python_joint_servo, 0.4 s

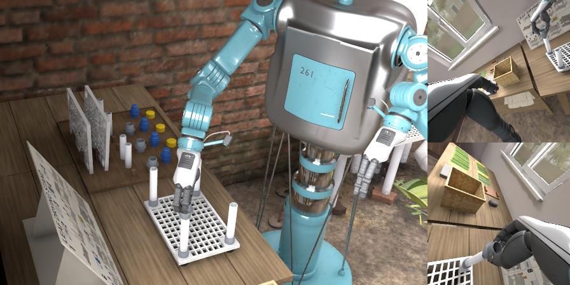R joints 58 9 -43 63 30 -65 14, 642 -87 204, 0 -1 -100, 94 34 0, 22, tips 15 29 125, 21 67 125, 4 65 125. L joints 20 43 -6 144 37 -107 38, 387 272 310, 0 0 -100, -100 0 0, 96, tips 15 12 123, 21 -106 124, 4 -106 125. Torso joints 357. Base. Camera 1481 524 1037, -71 -46 -53, -58 81 7
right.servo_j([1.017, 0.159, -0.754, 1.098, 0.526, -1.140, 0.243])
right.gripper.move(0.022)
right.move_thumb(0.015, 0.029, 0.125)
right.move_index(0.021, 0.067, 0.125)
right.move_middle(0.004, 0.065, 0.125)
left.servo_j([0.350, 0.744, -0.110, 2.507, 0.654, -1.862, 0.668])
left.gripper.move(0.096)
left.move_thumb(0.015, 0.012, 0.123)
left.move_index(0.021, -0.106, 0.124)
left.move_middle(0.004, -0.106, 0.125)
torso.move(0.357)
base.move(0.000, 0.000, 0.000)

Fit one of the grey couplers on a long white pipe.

right.servo_j([1.004, 0.162, -0.749, 1.095, 0.532, -1.124, 0.239])
right.gripper.move(0.007)
right.move_thumb(0.016, 0.037, 0.123)
right.move_index(0.021, 0.062, 0.124)
right.move_middle(0.004, 0.062, 0.124)
